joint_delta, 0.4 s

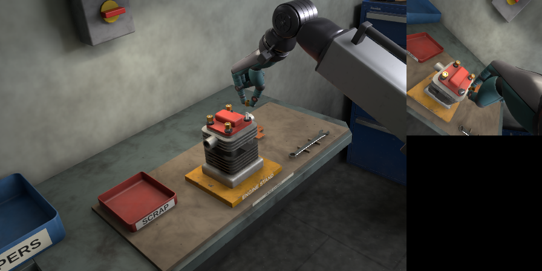R joints -12 116 186 4 -79 -7, 737 172 224, 0 0 -100, 95 32 0, 0, tips 15 39 121, 16 62 122, 7 33 70, -8 28 65, -17 31 56. Torso joints 494. Base. Camera 30 644 658, 77 -37 -52, -49 -86 -11

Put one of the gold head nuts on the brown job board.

R551450494518547468500t501507497i501493499m500500500r500500499l500500501 B500500500
